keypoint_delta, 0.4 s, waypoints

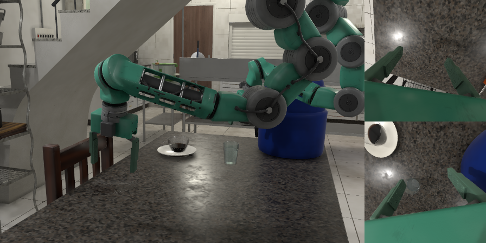R 258 321 1543, -21 93 32, 84 0 54, 104. L -182 310 923, -8 99 15, 96 12 -27, 104. Base. Camera 1283, 0 21 98, 100 -1 0

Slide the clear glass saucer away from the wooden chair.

R498500501499500500500499500 L498499500500501502500500502 B479508472
